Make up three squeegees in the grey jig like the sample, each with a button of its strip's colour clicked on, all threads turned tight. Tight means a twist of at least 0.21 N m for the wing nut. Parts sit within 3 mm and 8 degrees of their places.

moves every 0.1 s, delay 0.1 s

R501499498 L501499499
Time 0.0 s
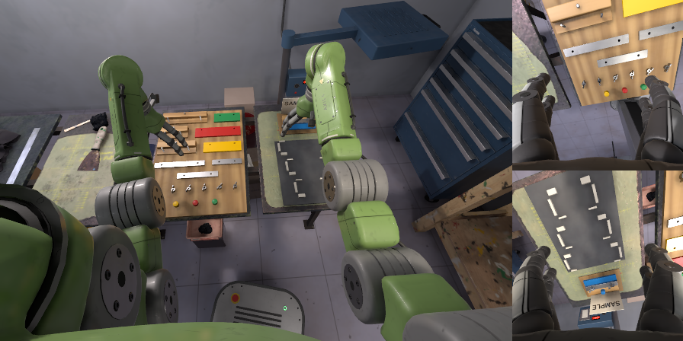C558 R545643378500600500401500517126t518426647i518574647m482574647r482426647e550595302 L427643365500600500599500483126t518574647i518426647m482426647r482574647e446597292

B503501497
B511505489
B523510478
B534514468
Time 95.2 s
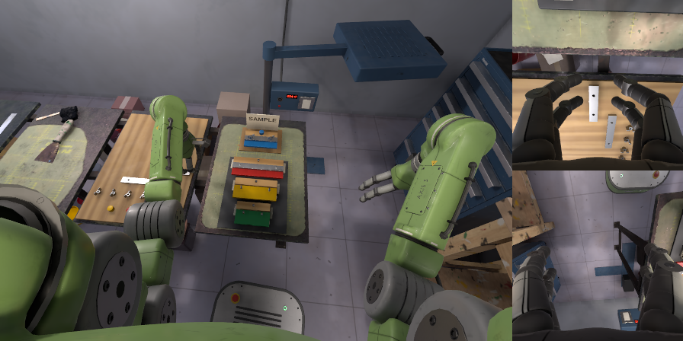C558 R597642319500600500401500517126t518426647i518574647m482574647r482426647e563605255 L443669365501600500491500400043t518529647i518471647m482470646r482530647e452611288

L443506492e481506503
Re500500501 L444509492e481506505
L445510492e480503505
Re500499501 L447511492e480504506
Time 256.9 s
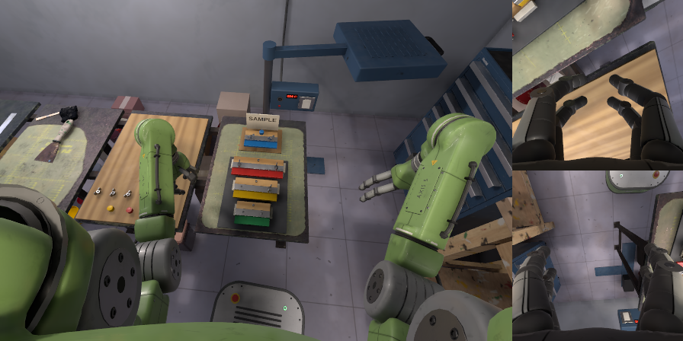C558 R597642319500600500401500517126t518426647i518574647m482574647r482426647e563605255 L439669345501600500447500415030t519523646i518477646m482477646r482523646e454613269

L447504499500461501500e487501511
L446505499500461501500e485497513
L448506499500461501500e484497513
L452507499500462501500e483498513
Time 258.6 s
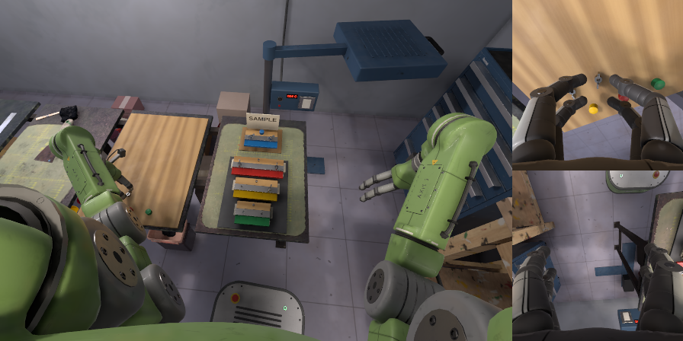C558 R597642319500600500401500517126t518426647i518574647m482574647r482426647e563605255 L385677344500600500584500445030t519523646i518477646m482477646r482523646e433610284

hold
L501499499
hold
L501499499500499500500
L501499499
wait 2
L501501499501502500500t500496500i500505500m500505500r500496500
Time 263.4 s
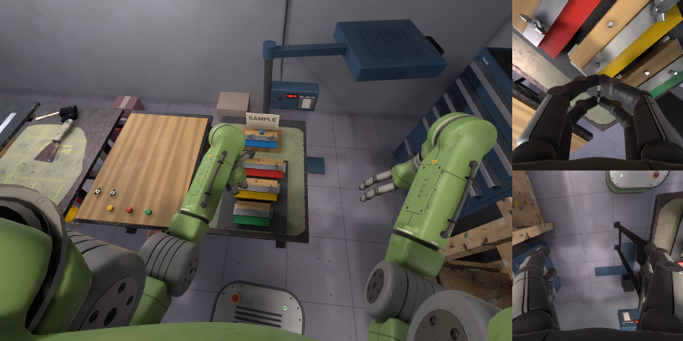C558 R597642319500600500401500517126t518426647i518574647m482574647r482426647e563605255 L484674345499600500563501422000t519507645i518496646m482495646r482509646e462614271

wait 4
L499499499
hold
hold
L500500500
L505501505
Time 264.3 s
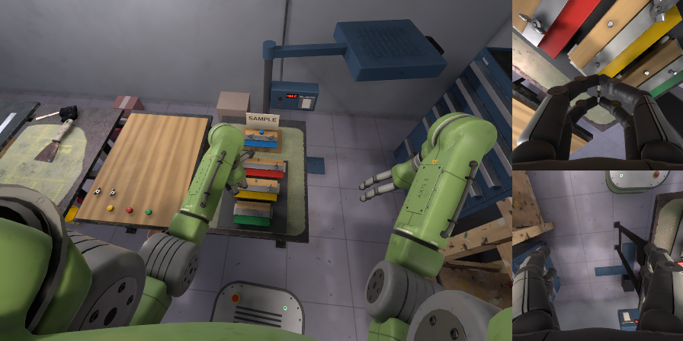C558 R597642319500600500401500517126t518426647i518574647m482574647r482426647e563605255 L484674345500600500563500422000t519507645i518496646m482495646r482509646e462614271

L510502509
L511502511
L509503509
L507503506
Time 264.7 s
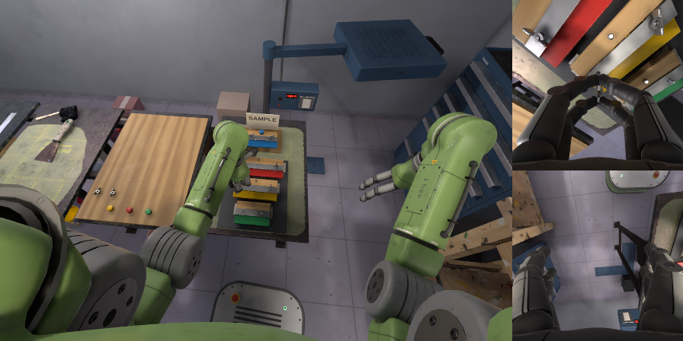C558 R597642319500600500401500517126t518426647i518574647m482574647r482426647e563605255 L487675348500600500563500422000t519507645i518496646m482495646r482509646e463613275

L505504503
L502503501
L500503500
L499504499
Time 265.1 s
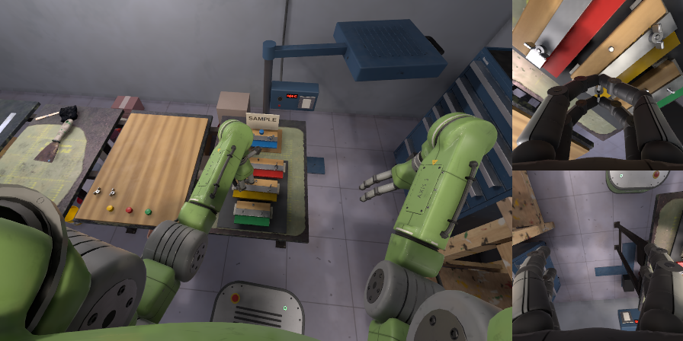C558 R597642319500600500401500517126t518426647i518574647m482574647r482426647e563605255 L490677350500600500563500422000t519507645i518496646m482495646r482509646e464614277

L498504499
L499503499
L499502499
hold
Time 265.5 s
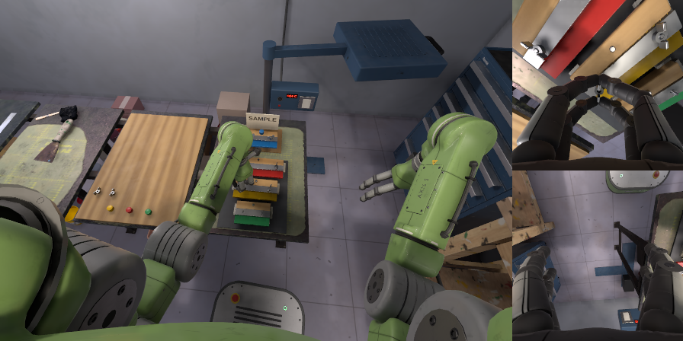C558 R597642319500600500401500517126t518426647i518574647m482574647r482426647e563605255 L489678350500600500563500422000t519507645i518496646m482495646r482509646e464614277

L499500499
hold
hold
L500502499
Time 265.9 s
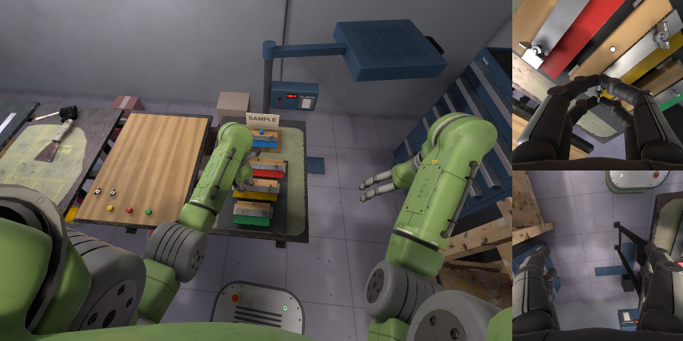C558 R597642319500600500401500517126t518426647i518574647m482574647r482426647e563605255 L489679350500600500563500422000t519507645i518497646m482495646r482509646e464615277

L500503499
L499503499
L499503499500504500500
L500503499500524500500
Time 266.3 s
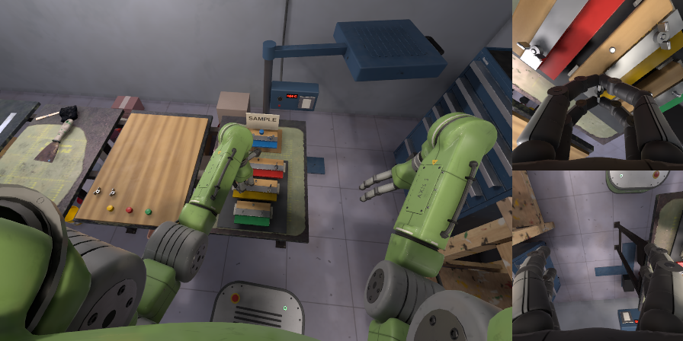C558 R597642319500600500401500517126t518426647i518574647m482574647r482426647e563605255 L489679350500600500563500422000t519507645i518497645m482495646r482509646e464615277

L500503499500546500500
Re500499500 L500503499500558500500e500511501
L501503499500561500500
L501503499499561500500
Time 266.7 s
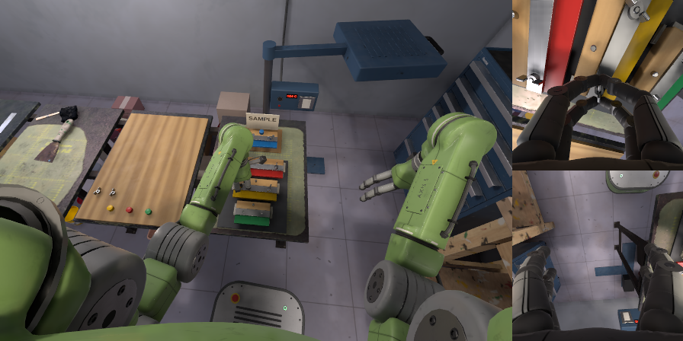C558 R597642320500600500401500517126t518426647i518574647m482574647r482426647e563605255 L490680350500600500514500401000t519507645i518497645m482495646r482509646e464617277

L500502498499561500500
L500502498500561500500
L500503498500561500500
L500502498500561500500
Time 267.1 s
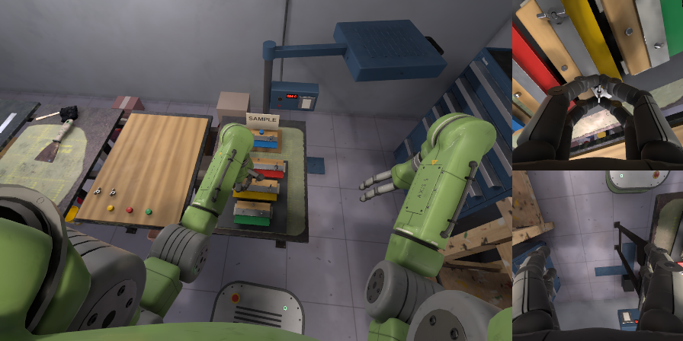C558 R597642320500600500401500517126t518426647i518574647m482574647r482426647e563605255 L490680350500600500434500425000t519507645i518497645m482495646r482509646e464620277

L499502498499561500500
Re500499500 L499503498499561500500e500511500
L499503498500561500500
L499502498500561500500
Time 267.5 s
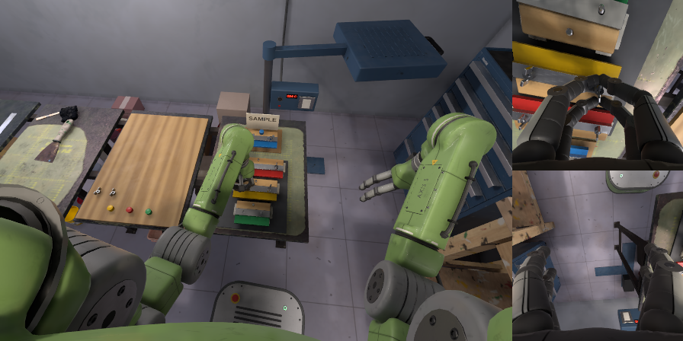C558 R597642320500600500401500517126t518426647i518574647m482574647r482426647e563605255 L490680350500600500400500501000t519507645i518497645m482495646r482509646e465624277

L499502498500562500500
L498503498499561500500
L498503498499557500500
L499502499500537500500
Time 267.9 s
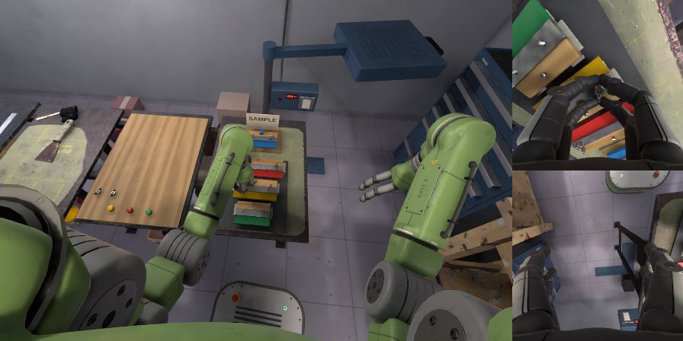C558 R597642320500600500401500517126t518426647i518574647m482574647r482426647e563605255 L490680349500600500436500577000t519507645i518497645m482495646r482509646e464627277

L499502499500515500500
hold
hold
Lt499496498i500507496m500508496r500491496
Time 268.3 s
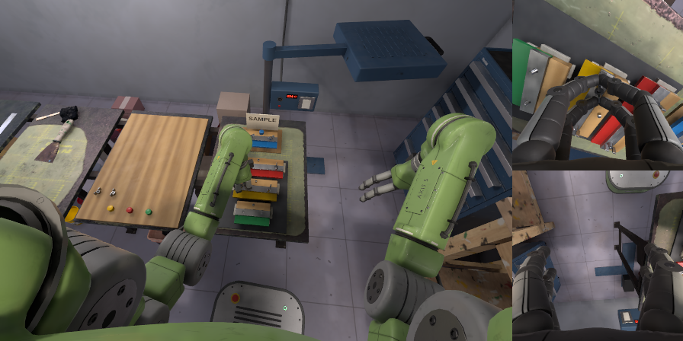C558 R597642319500600500401500517126t518426647i518574647m482574647r482426647e563605255 L490680349500600500464500593000t519507645i518497645m482495646r482509646e464628277

L500501499t499501500i500499499m500501499r500497499
L500500499t499507501i500491501m500492500r500504500
L500498499500497500500t499508502i500488502m500490501r500506501
L500493500500476500500t500507501i500489501m500490501r500506501
L499488501500453501500i500495501m500495501
L499487498499440501500t500501500r500501500
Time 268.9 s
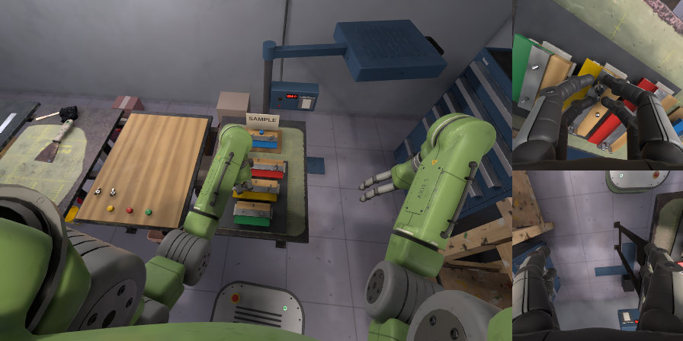C558 R597642319500600500401500517126t518426647i518574647m482574647r482426647e563605255 L490679349500600500453500588013t518515647i518486646m482486646r482514646e464627276

L498489495497438502500
L500493494496438501500e501488504
L502497494496438500500e500491503
L504499495496438500500
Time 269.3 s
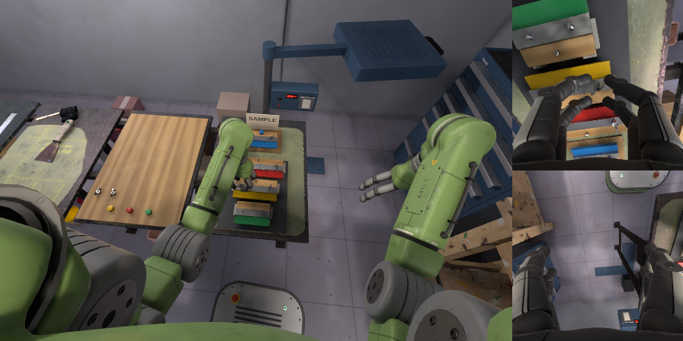C558 R597642319500600500401500517126t518426647i518574647m482574647r482426647e563605255 L489675348499600496402500520016t518516647i518484647m482484647r482515646e465621278

L506500496496437499500
L507501499497437498500
L506503502498438498500
L505505505499438499500
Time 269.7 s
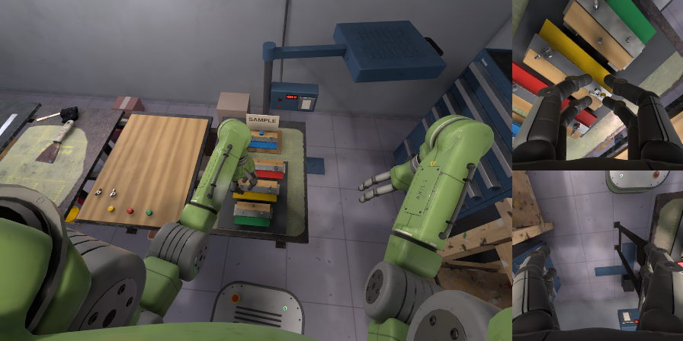C558 R597643319500600500401500517126t518426647i518574647m482574647r482426647e563606255 L492676346506600493423500437015t518516647i518484647m482484647r482515646e464618278

L503508506500438499500
L501507507501438500500
L499506506501446500500
L500503501501487500500
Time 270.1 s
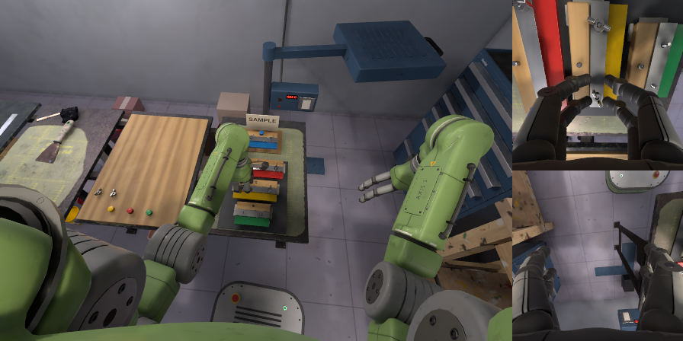C558 R597643319500600500401500517126t518426647i518574647m482574647r482426647e563606255 L494679349510600500501500400015t518516647i518484647m482484647r482515646e464616276

L500501494500532500500e500506502
L499499492500557500500e501507505
L498499491500563499500e501506506
L496499492500563499500e502504506
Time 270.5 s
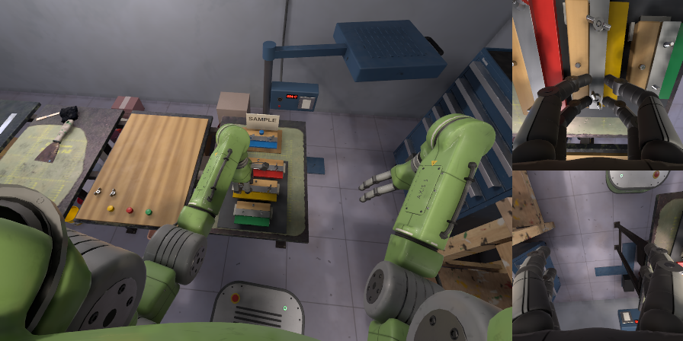C558 R597642319500600500401500517126t518426647i518574647m482574647r482426647e563605255 L494679348510600498479500402015t518516647i518484647m482484647r482515646e464617276

Re500500501 L494500492500563500500e502506506
L493499495500562500500e503505506
Re500499501 L492500496500562501500e503507505
L491500498500562500500
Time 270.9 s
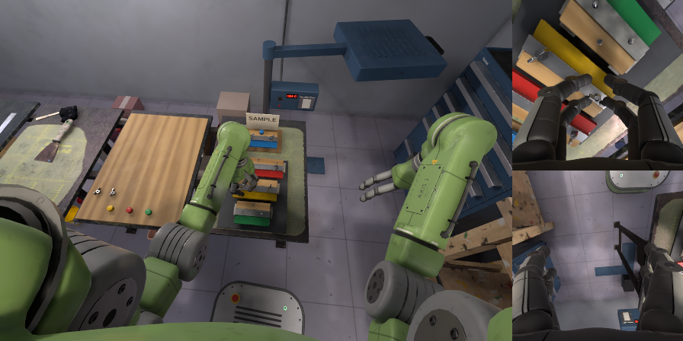C558 R597642319500600500401500517126t518426647i518574647m482574647r482426647e563605255 L491679346505599491411500455015t518516647i518484647m482484647r482516647e464619278

L491500499500562500500m500501499
L492499501500562500500
L492499503500562501500r500499500
L493499505500562501500
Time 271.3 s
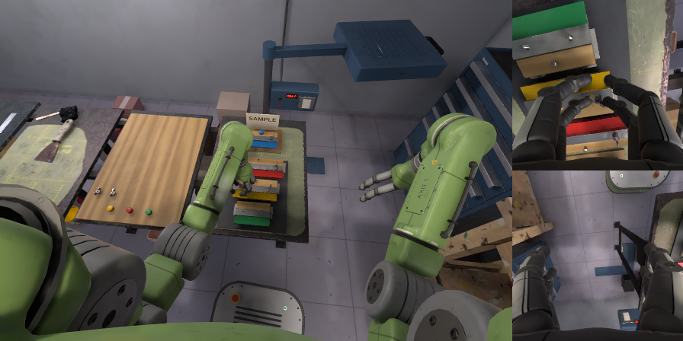C558 R597642319500600500401500517126t518426647i518574647m482574647r482426647e563605255 L488679345496599491409500542015t518516647i518484647m482484646r482516647e465622279

L495499505500555500500
L499497500500513500500
L503495495500467500500
L505494493500443500500m500501500
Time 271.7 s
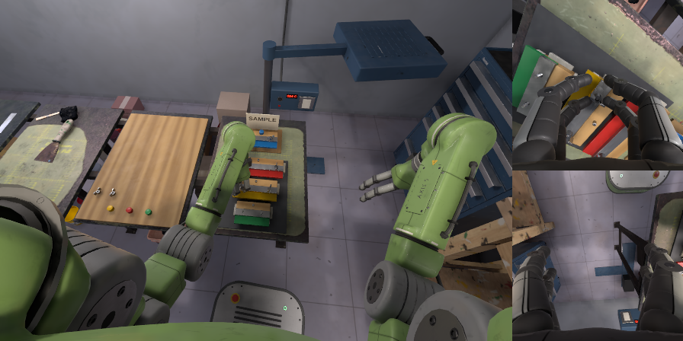C558 R597642319500600500401500517126t518426647i518574647m482574647r482426647e563605255 L486678347491599495450500587015t518516647i518484647m482484646r482516647e465625279

L506494494500438500500e499489502
L507494496500437500500
L508494499500437500500
L508495500500437500500
